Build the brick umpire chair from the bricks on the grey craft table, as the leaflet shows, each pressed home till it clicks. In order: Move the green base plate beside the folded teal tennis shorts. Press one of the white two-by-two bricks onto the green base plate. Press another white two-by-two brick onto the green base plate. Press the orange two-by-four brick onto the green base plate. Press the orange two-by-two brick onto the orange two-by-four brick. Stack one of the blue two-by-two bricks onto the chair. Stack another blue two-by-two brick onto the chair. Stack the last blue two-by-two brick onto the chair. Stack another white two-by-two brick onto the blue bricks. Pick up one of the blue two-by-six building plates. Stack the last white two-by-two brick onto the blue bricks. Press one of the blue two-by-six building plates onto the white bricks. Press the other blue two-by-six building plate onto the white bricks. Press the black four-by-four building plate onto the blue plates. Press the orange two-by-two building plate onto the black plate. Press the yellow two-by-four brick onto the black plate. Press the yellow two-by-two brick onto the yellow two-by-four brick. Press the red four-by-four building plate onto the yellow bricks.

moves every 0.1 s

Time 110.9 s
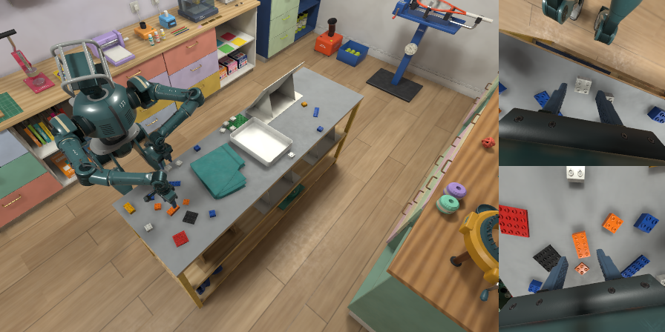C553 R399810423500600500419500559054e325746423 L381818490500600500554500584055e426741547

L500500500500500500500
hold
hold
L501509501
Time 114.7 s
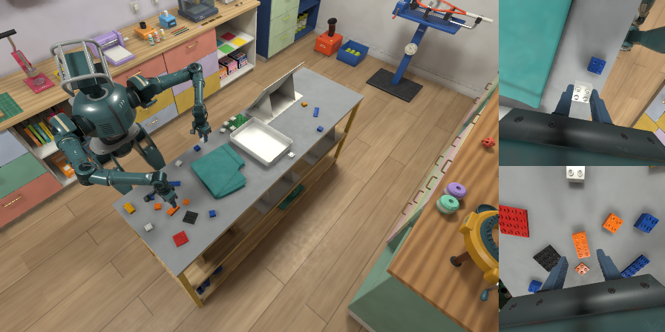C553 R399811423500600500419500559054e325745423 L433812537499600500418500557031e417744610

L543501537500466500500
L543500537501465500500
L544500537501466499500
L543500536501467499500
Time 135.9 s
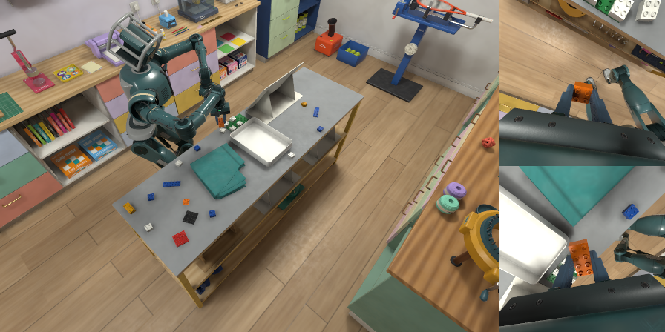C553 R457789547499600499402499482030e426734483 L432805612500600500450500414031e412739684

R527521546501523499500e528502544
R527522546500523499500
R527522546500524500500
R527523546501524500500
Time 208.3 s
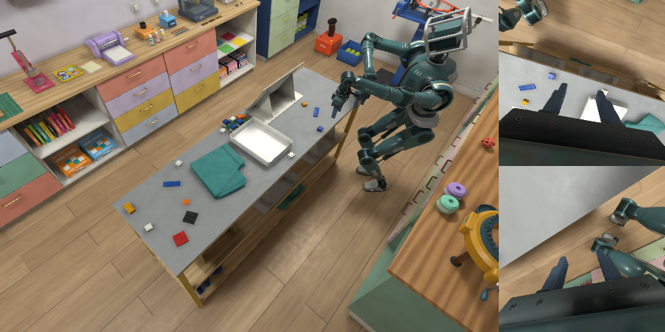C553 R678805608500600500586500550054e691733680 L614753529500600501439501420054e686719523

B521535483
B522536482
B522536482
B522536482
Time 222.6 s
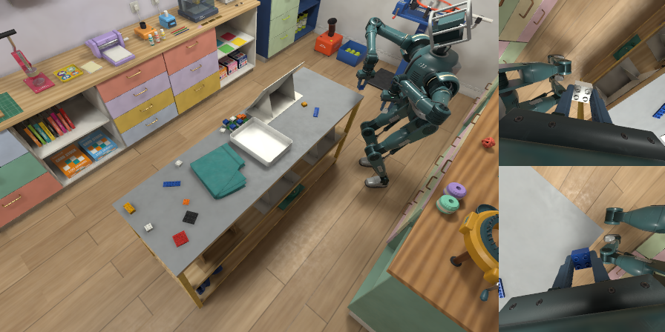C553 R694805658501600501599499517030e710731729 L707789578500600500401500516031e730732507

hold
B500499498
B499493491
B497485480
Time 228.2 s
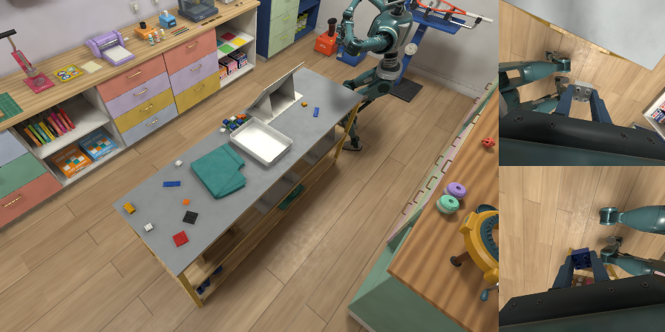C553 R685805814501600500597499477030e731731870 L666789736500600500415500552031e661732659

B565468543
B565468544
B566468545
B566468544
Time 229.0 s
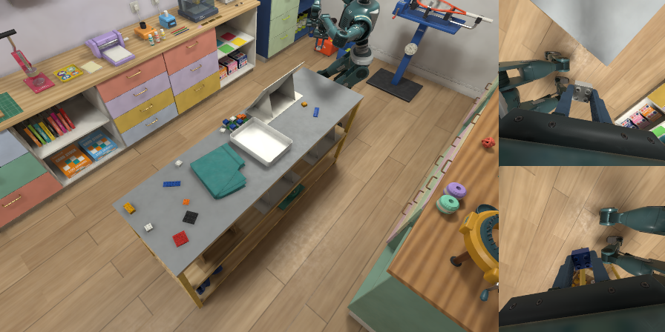C553 R626805838501600500600499504030e655731905 L629788758500600500404500528031e644732683

B562470542
B560471540
B558471539
B556472538
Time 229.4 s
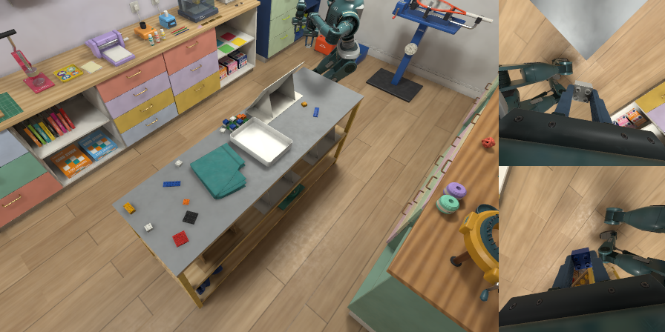C553 R597805844501600501599499517030e617731914 L610789764500600500401500515031e634732692

B554473536
B551475534
B548476532
B545477530
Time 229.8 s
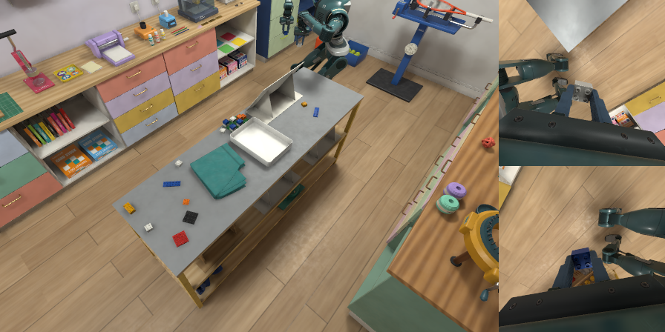C553 R572805846501600501596499527030e584731918 L593789768500600500400500505031e625732699

B542479528
B538481526
B534482523
B531484521
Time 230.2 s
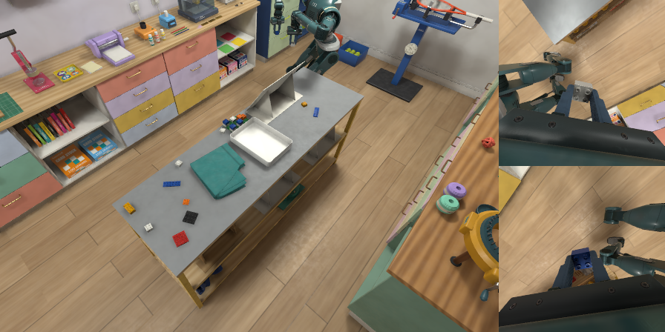C553 R554805846501600501594499534030e559731918 L581789770500600500400500497031e618732703

B527487518
B523489515
B518490512
B513492510
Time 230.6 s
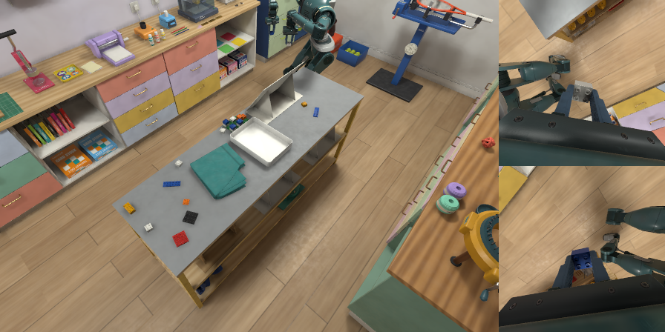C553 R544805845501600501592499538030e544731918 L574789770500600500400500493031e613732706

B509495507
B505498503
hold
hold
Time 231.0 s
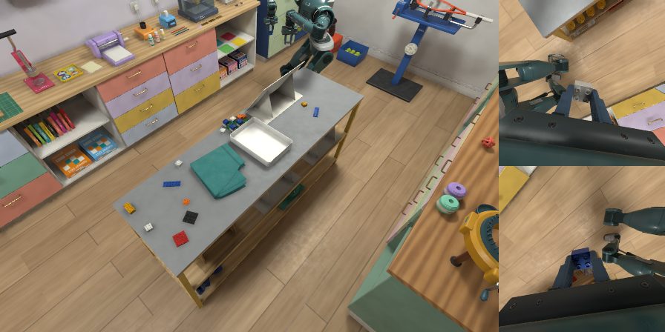C553 R542805845501600501592499539030e540731917 L572789770500600500400500492031e612732706

hold
hold
hold
B502499502
B506498507
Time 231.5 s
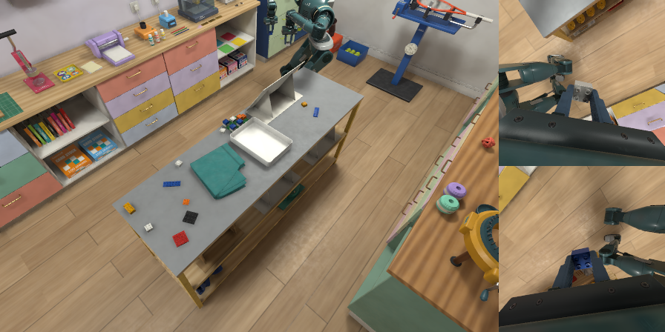C553 R541805845501600501592499540030e540731917 L572788770500600500400500492031e612732706

B512496512
B517494518
B522492523
B526491528
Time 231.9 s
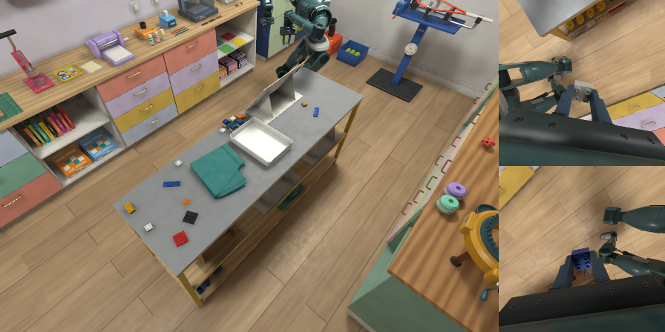C553 R532805840500600501589499545030e528731913 L568788768500600500401500485031e612732706

B531489532
B535488537
B540487542
B544486546
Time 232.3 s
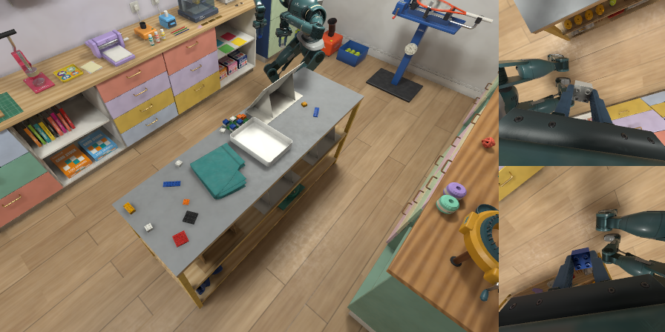C553 R516805829500600501583499555030e505731902 L560788762500600500404500474031e610732706

B548485550
B551484553
B554483556
B557482560
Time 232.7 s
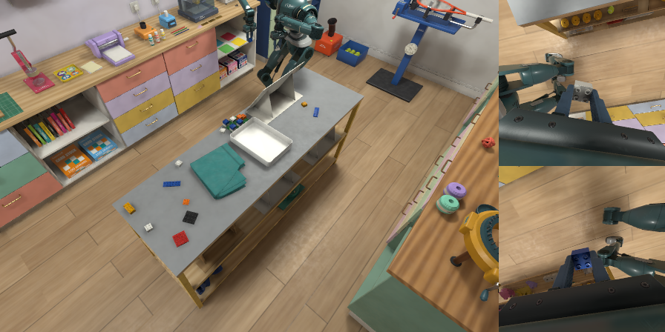C553 R495805811500600501573499569030e472731882 L549789752500600500409500458031e609732706

B560481563
B564481567
B564481567
B566480569
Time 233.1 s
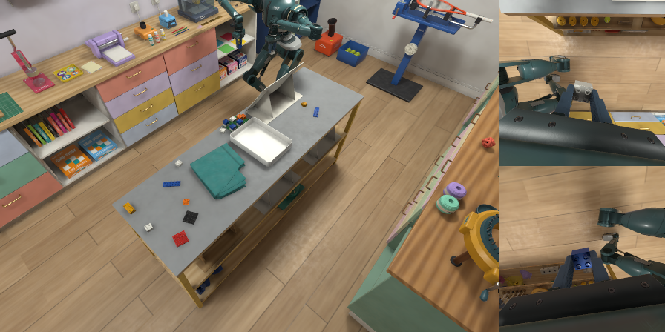C553 R474805785500600501557499582030e438731850 L539789738500600500420500440031e607732705

B568479571
B568479571
B569479572
B569480572
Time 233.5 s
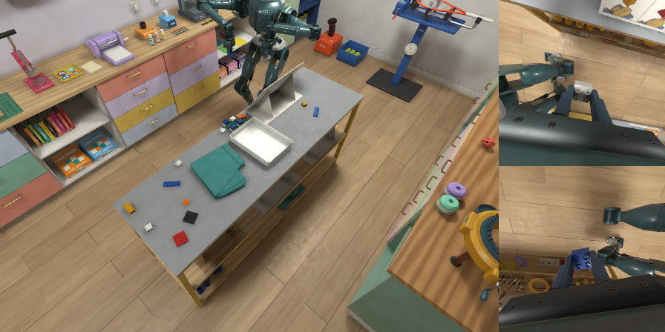C553 R459805756500600501540499592030e408731808 L532789723500600500433500426031e605732704

B570480573
B569479571
B568479571
B566480569
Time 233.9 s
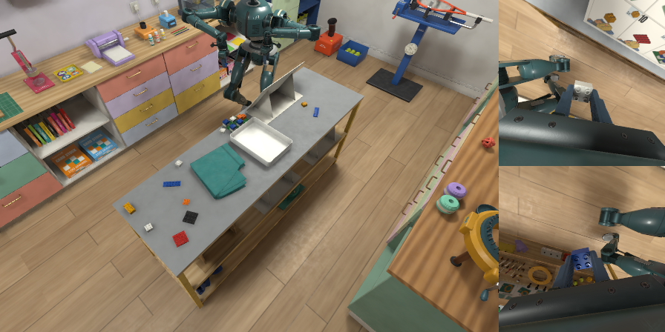C553 R449805716500600501516499599030e389731759 L528789702500600500454500411031e604732702

B565480568
B564481567
B561482564
B558482561
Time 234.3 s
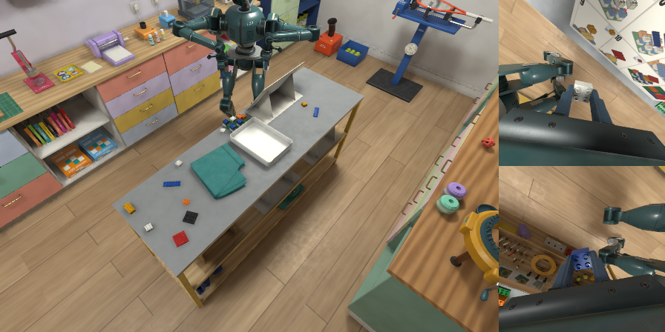C553 R448805686500600501498499600030e381731712 L528789687500600500470500404031e603732700

B555482557
B553483555
B548485551
B545486548
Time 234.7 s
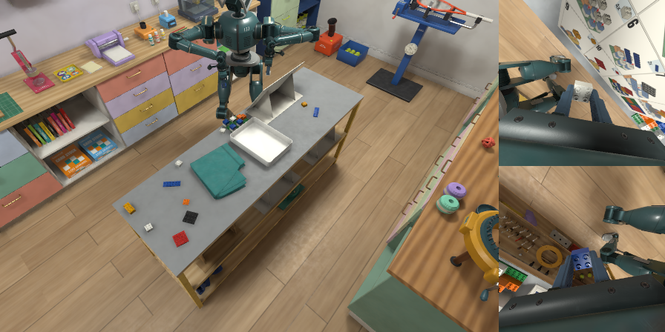C553 R453805655499600501479499598030e381731672 L532789671500600500489500401031e602732698

B541486543
B537487539
B533489534
B527491529
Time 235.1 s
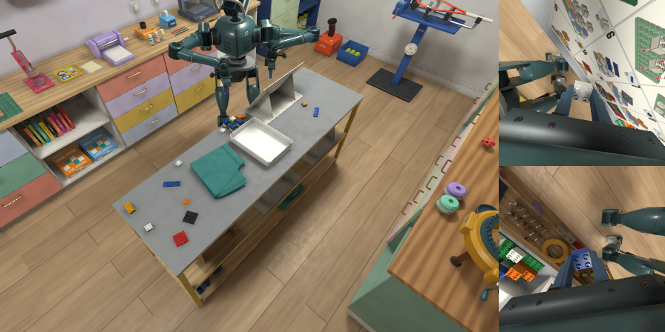C553 R459805637499600501468499595030e386731644 L535789662500600500500500400031e602732697

B523492525
B518493519
B513495514
B508497509
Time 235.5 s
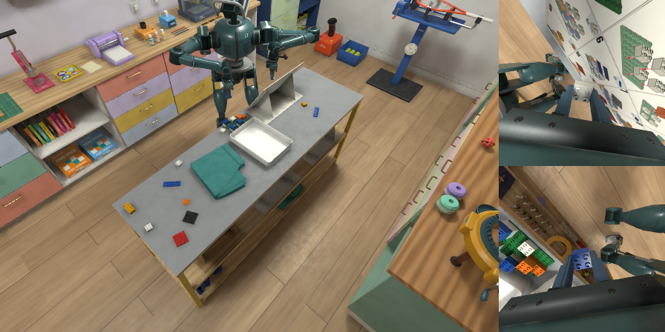C553 R462805629499600501463499593030e390731630 L537789658500600500506500400031e602732696

hold
hold
hold
hold
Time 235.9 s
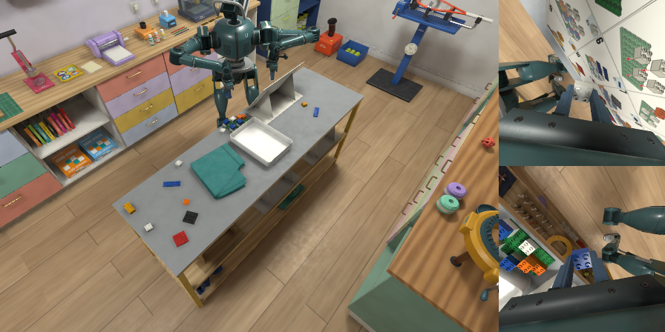C553 R462805629499600501463499593030e390731629 L537789658500600500506500400031e602732696

hold
hold
B501497504
B504493510
B507487518
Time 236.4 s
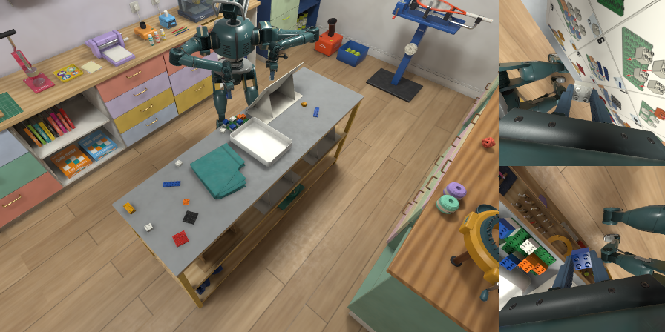C553 R463805627499600501461499592030e390731627 L537789658500600500508500400031e601732697

B510481525
B513476532
B516473538
B517470542
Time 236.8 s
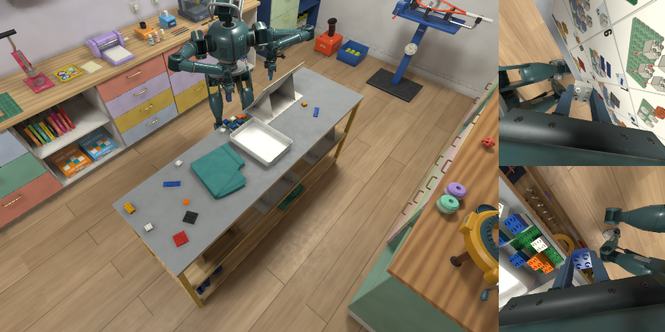C553 R463805619499600501451499587030e391731612 L534789657500600500519500402031e594732703

B518468545
B519466547
B520466547
B520466546
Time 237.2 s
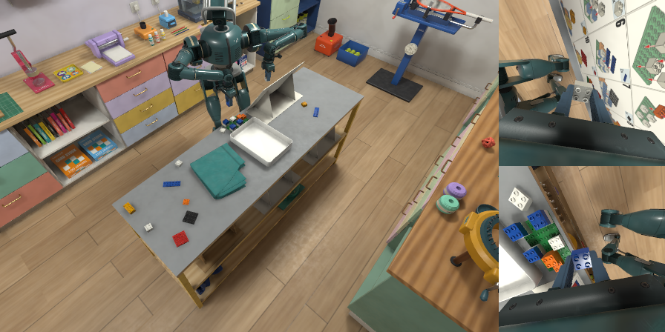C553 R465805607499600500439499579030e395731590 L529789655500600500533500405031e583732709

B519468545
B517471541
B514474536
B512478531
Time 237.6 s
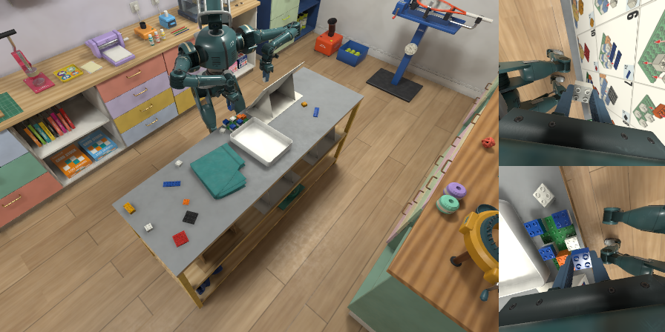C553 R468805598499600500430499571030e401731572 L526789653500600500544500410031e573732713

B510482525
B507488517
B503493509
hold
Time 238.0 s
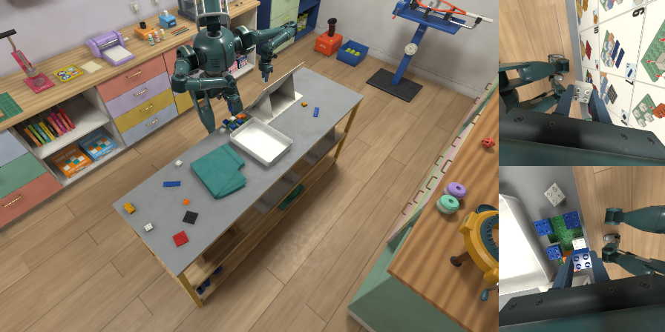C553 R470805594499600500427499568030e404731564 L525789653500600500548500412031e568732715

hold
hold
hold
hold
R500508500
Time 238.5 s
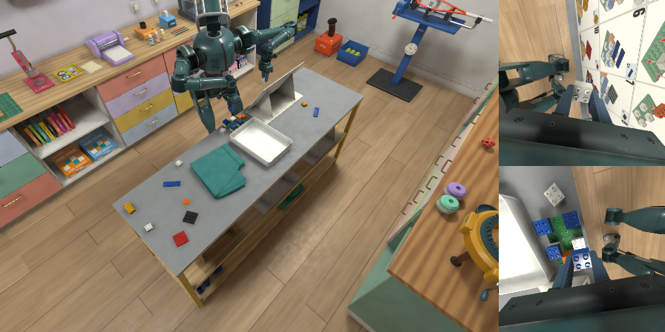C553 R469805595499600500427499568030e404731564 L525789653500600500548500412031e568732715

R501516500
R501517500
R500514500
R500509500
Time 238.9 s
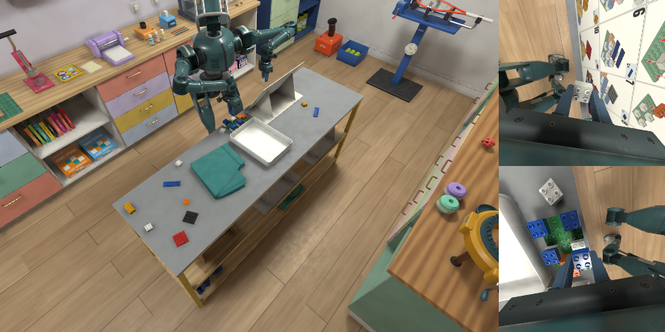C553 R470812594499600500427499568030e405735563 L525789653500600500548500412031e568732715

hold
hold
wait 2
R502501497500500499500
R503504495499499499500
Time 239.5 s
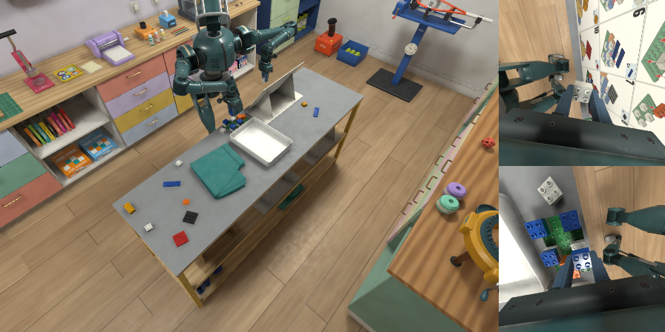C553 R470813594500600500427500568030e405736563 L525789653500600500548500412031e568732715

R502508497
R501510499
R500511500
R500510500
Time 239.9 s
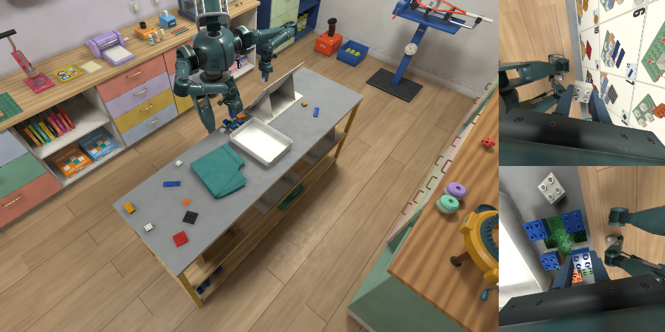C553 R471816593500600499426500568030e406738563 L525789653500600500548500412031e568732715

R500506500
hold
hold
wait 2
R500501500500501500500
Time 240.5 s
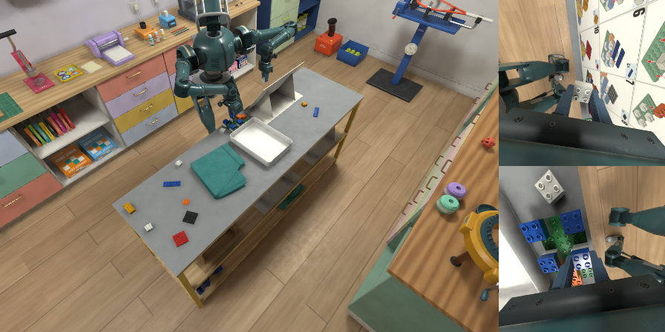C553 R471819593500600499426500568030e407739563 L525789653500600500548500412031e568732715

R500502500
R500503500
R500504500
R500506500
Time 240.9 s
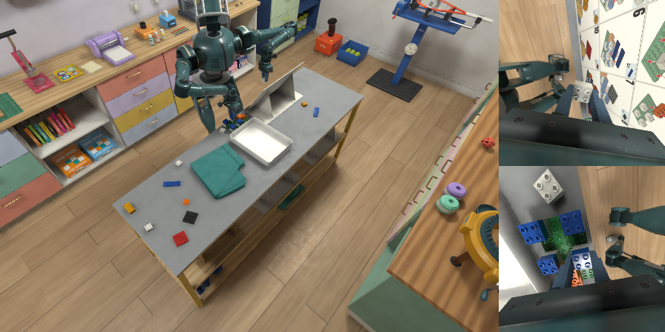C553 R471819593500600499427500568030e407739563 L525789653500600500548500412031e568732715

R500508500
R500509500
R499510500
hold
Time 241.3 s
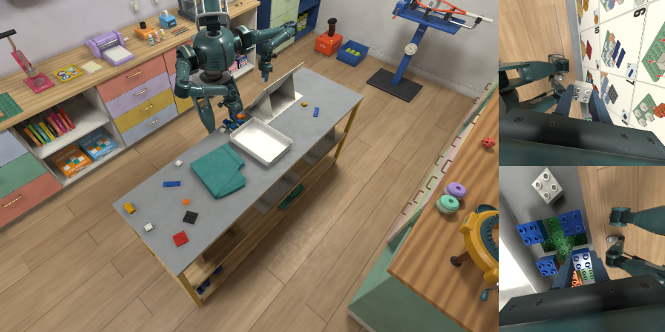C553 R471820593500600499427501568030e407740563 L525788653500600500548500412031e568732715

hold
R499505500
R499501500501500500512
R500500500
hold
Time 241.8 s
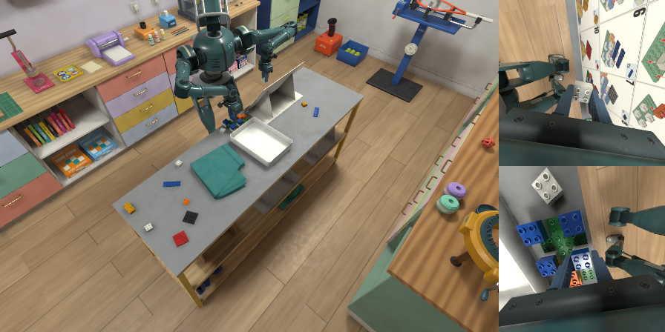C553 R471820593500600500427500568040e407740563 L525789653500600500548500412031e568732715

hold
R500498500
R499492500
R498484498500500501500
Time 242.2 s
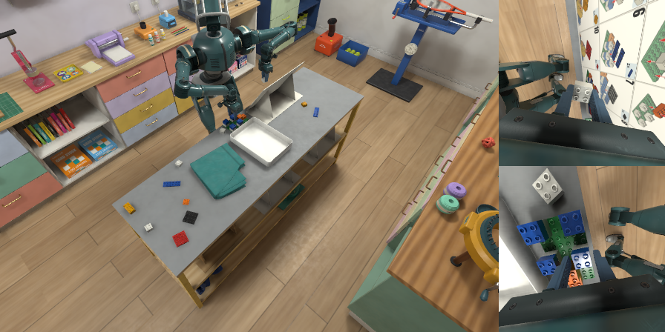C553 R470819593500600500427500568042e406739563 L525789653500600500548500412031e568732715

R491477489500499501500e486485501
R482474478500498500500e472484502
R471481466500498500500e456492502
R464492457500497500500e449501504
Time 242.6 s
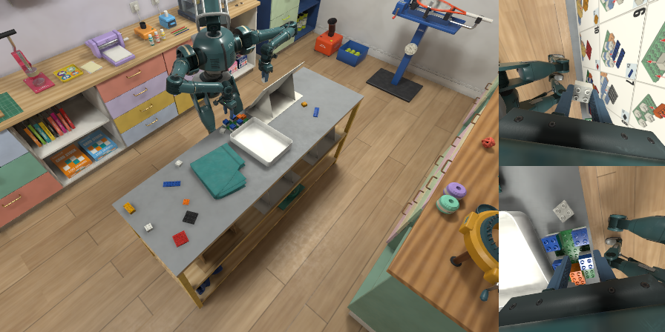C553 R463809584499600500425500567042e394734563 L525789653500600500548500412031e568732715

R460499452500497500500e450503508
R460502451500497500512
R461502452499497500500
R459503452499497501500
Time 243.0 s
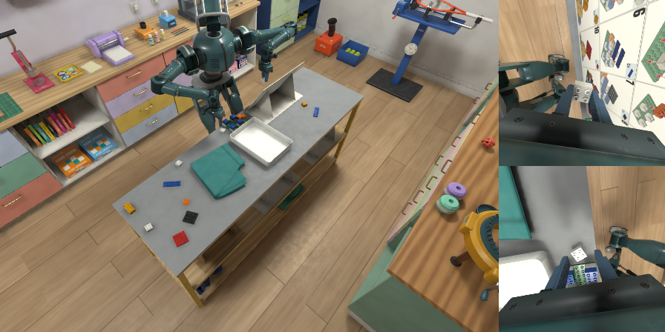C553 R446809562500600500422500563051e373737567 L525789653500600500548500412031e568732715

R459504452500496501500
R460503452500496501500
R460503451499497501500e482502509
R460503452499497500500e487501507
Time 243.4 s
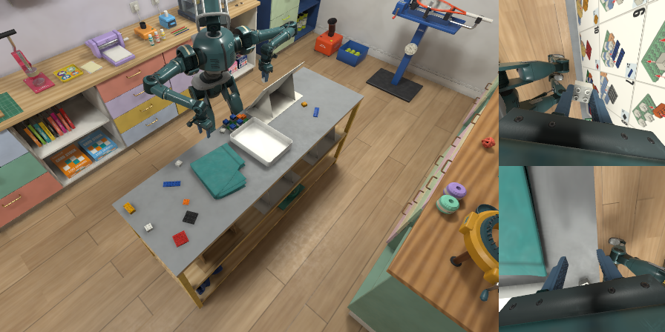C553 R428811541499600501419499559054e362739571 L525788653500600500548500412031e568732715

R461503453499497500500e491503505
R460504452499497501500e498504501
R459503451499497501500e502502499
R460503452499496500500
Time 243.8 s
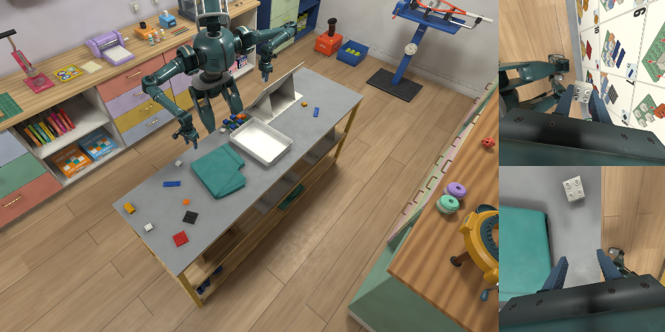C553 R410812520499600501417499555054e360741572 L525789653500600500548500412031e568732715

R464505456499497500500
R469508462499497501500
R477511471
R485513480499498500500
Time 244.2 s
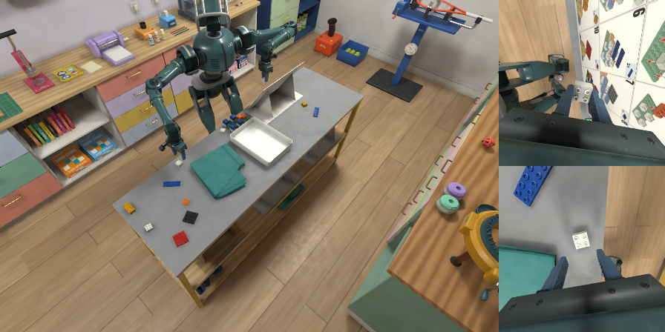C553 R396815503499600501414499552054e366744569 L525789653500600500548500412031e568732715

R493509490
hold
hold
hold
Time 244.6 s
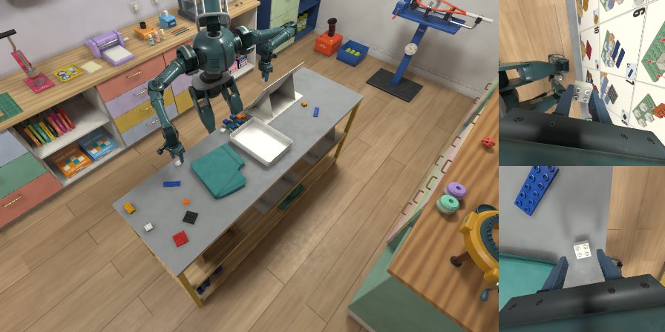C553 R394817501500600500414499551054e368745568 L525789653500600500548500412031e568732715

hold
R501500500
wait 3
R499510500
R498520500500499500500
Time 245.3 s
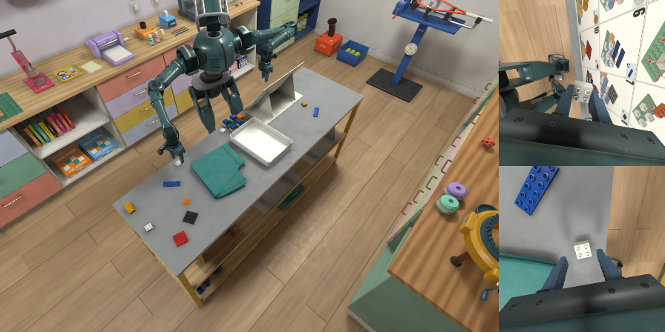C553 R394819501499600500414499551054e368746568 L525789653500600500548500412031e568732715

R498520500
R499514500
R500508500
R500505500
